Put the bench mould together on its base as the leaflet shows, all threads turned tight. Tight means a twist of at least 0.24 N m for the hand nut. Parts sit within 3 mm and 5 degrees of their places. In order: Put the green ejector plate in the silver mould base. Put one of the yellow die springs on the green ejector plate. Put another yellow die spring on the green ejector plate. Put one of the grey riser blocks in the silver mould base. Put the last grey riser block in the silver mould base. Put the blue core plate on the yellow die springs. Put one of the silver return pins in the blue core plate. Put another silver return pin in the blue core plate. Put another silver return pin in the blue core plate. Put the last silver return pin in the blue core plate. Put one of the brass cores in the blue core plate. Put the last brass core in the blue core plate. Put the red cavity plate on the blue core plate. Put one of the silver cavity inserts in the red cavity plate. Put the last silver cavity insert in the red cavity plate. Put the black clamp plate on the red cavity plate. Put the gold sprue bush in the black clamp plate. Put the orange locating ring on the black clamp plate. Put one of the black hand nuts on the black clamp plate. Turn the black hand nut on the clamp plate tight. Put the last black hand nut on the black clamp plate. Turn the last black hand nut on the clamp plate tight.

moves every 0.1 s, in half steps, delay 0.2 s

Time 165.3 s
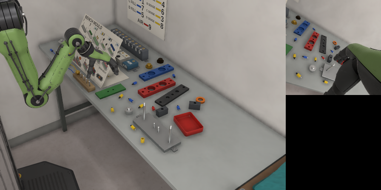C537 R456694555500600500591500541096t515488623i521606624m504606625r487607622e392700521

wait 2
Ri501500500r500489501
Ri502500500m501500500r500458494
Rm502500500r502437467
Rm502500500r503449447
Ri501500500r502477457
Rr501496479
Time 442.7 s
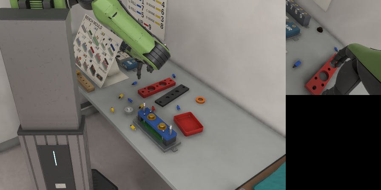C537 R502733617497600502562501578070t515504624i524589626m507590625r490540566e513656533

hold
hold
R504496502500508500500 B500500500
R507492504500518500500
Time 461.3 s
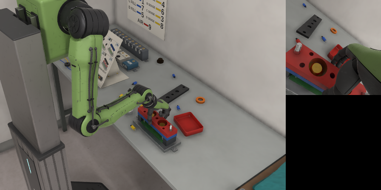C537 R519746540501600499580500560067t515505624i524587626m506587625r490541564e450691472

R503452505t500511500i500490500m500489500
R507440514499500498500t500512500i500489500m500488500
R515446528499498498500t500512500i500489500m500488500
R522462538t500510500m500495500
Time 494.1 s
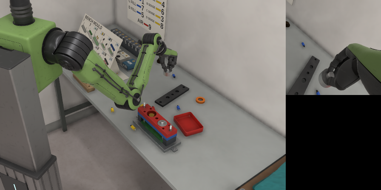C537 R529711589508600500576494564009t515535624i524560626m506558625r490543556e485702510

R454522412500514504500
R454526412502514504500
R454530414502512504500
R456534416500510504500
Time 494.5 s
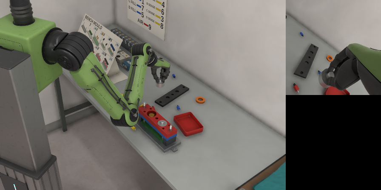C537 R518716567507600500583494555009t515535624i524560626m506558625r490543556e483706490

R460540422500506504500
R465548434500502504500
R471552447500500504500
R482548467500500504500
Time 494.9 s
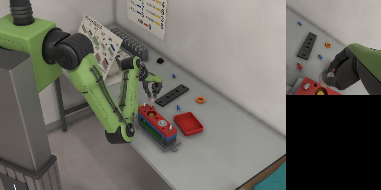C537 R509725550504600501586496551009t515535624i524560626m506558625r490543556e479705468

R491540484500498504500
R496522496
hold
R498500500
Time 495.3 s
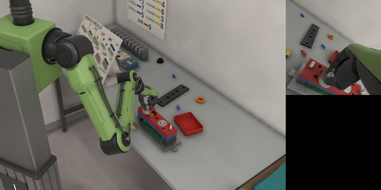C537 R507733545502600502585498552009t515535624i524560626m506558625r490543556e477704460

hold
hold
Rt500515495i498490497
hold
R498500502
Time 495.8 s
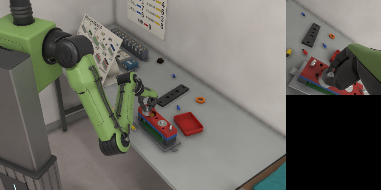C537 R507734545502600501585498552009t515535624i524560626m506558625r490543556e477704460

hold
hold
hold
R506500504500502500500
R514504505500504500500
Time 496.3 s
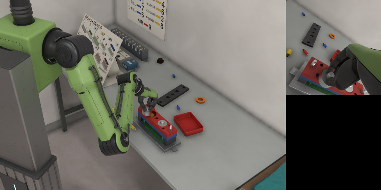C537 R507734545501600501585498552009t514535624i524560626m506558625r490543556e476704460

R518506507500504500500
R518504507500504500500
R516502505500504500500
R514502503502504500500t502514495i498490496
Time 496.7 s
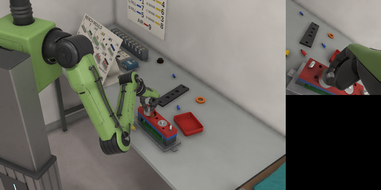C537 R510735547502600501587498549009t514535624i524560626m506558625r490543556e478704462

R508506504
R504510502500498500500
R500514500500496500500
R500520500500494500500
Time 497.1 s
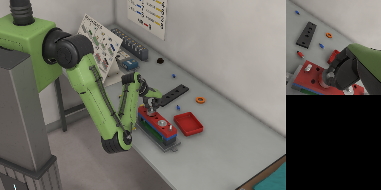C537 R512737548502600502588498548009t514535624i525560625m506558625r490543556e478704463

R500524500500494500500
R500520500500494500500
R498512500
Rt503515495i498491497
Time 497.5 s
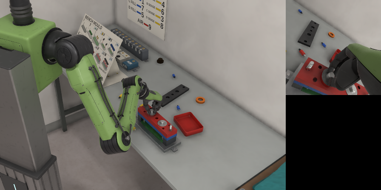C537 R513741547502600502586498551009t514535624i524559625m506558625r490543556e477704461

hold
hold
R500500500t501508498i499495499m500497499
Rt499500500i500499500m500499500
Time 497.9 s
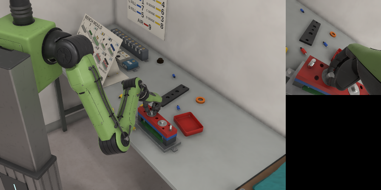C537 R512742547502600502585498552010t514534624i525560626m506558625r490543556e477704461

Rt500498500i500501500m500502500
Rt500497500i500503500m500503500
Rt500496500i500504500m500504500
Rt500493500i500506499m500507500r500499502
Rt501493500i499505499m500506500r500499505
Rt501493500i499503500r500499505
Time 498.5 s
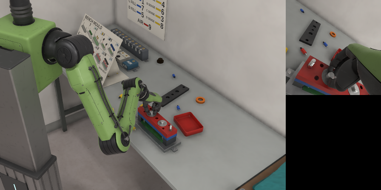C537 R512742547502600502585498552016t514531624i525564626m506562625r490543556e477704461

Rr500499505
Rt501495501r500499505
R500488498500502500500t501487501i500508500m500509500r500498504
R502466498500508500500t501477500i500517500m500517500r500499503
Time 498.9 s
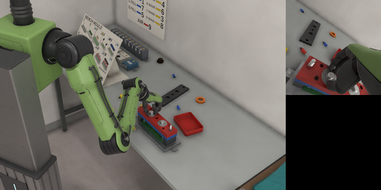C537 R512742547502600502585498552027t515525624i524568625m506567625r490541563e477704461

R510454494500516500500t500479500i500521500m500521500
R521460487500526500500t499488500
R529472481500532502500t499497500
R533482476500534502500
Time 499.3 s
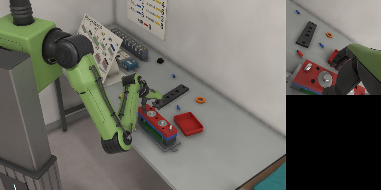C537 R515734546502600502591497541070t515503624i524588626m507588625r490540566e481703462

R535488474500536500500t500501500
R537492476500536500500
R535496478500536500500
R533498476498536500500
